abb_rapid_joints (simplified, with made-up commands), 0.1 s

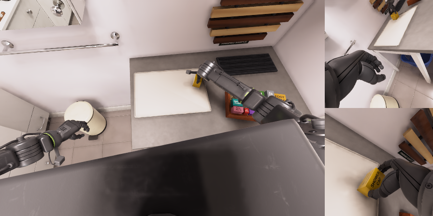R joints 25 39 -44 80 11 -59 68, 548 -315 64, 0 0 -100, 88 -48 0, 60, tips 13 4 104, 20 77 105, 5 77 105, -8 34 53, -18 33 48. L joints 4 88 -58 125 2 -12 57, 323 284 140, 8 -6 -99, -78 61 -10, 12, tips 13 -26 105, 20 -52 105, 6 -51 105, -9 -34 56, -18 -33 50. Torso joints 883. Base. Head -12 66. Camera 111 -11 730, 40 -8 -91, -20 -98 0
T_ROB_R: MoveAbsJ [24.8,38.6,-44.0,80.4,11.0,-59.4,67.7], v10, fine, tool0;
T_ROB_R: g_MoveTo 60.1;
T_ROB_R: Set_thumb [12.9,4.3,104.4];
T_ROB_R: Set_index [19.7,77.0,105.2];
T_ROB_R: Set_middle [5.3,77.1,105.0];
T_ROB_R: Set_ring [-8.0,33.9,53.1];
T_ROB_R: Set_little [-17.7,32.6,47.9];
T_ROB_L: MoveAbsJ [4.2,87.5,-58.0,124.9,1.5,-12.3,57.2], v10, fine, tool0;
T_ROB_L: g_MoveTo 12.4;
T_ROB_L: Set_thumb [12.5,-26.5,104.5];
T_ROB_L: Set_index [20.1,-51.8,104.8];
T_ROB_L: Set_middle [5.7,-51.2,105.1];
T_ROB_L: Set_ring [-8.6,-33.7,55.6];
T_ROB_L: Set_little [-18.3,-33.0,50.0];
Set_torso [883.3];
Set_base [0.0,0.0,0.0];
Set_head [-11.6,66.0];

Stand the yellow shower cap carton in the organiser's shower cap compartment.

T_ROB_R: MoveAbsJ [24.8,41.6,-42.4,86.9,13.2,-64.8,67.6], v300, fine, tool0;
T_ROB_R: g_MoveTo 44.8;
T_ROB_R: Set_thumb [12.9,17.2,104.3];
T_ROB_R: Set_index [19.6,70.3,106.3];
T_ROB_R: Set_middle [5.2,69.4,104.8];
T_ROB_R: Set_ring [-8.0,33.9,51.5];
T_ROB_R: Set_little [-16.8,32.7,46.3];
T_ROB_L: MoveAbsJ [4.2,87.5,-58.0,124.9,1.4,-12.3,57.4], v10, fine, tool0;
T_ROB_L: g_MoveTo 12.1;
T_ROB_L: Set_thumb [12.6,-26.3,104.1];
T_ROB_L: Set_middle [5.7,-50.8,104.4];
T_ROB_L: Set_ring [-8.6,-33.7,55.7];
T_ROB_L: Set_little [-18.1,-33.1,50.1];
Set_base [0.0,-0.1,0.0];
Set_head [-11.6,65.9];
